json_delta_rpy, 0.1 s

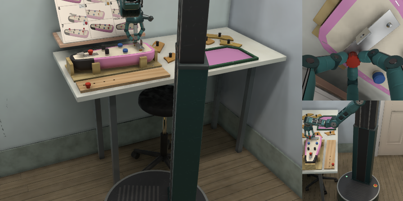R 129 -524 922, 1 1 -100, 77 63 1, 18, tips 0 -17 150, 16 9 151, -13 8 151. Base. Camera 8 1238 1549, 2 -87 -49, -100 -2 1

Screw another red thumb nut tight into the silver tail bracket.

{"arm": {"position": {"x": 0.5, "y": 0.0, "z": -0.1}, "rotation": {"roll": 0.0, "pitch": -0.1, "yaw": -8.4}}}
